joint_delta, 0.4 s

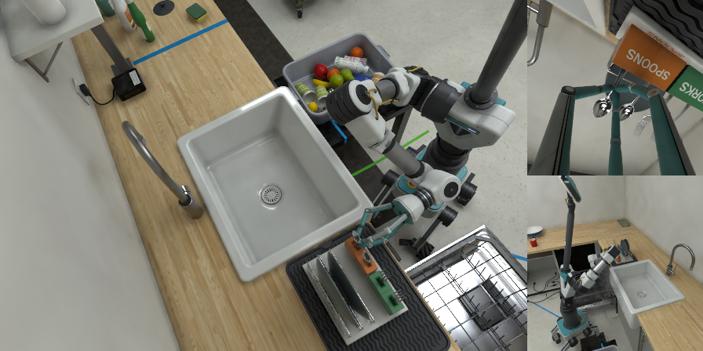R joints 144 9 -125 136 39 -114 52, 663 -13 279, 96 -27 -3, 27 96 3, 1, tips 0 -10 198, 4 4 199, -2 3 199. Torso joints 141. Base. Camera 950 82 1285, -24 -39 -89, -67 73 -14

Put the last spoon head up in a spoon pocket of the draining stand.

R492493489499495498512540t500525489i469481481m532479481 B500500500
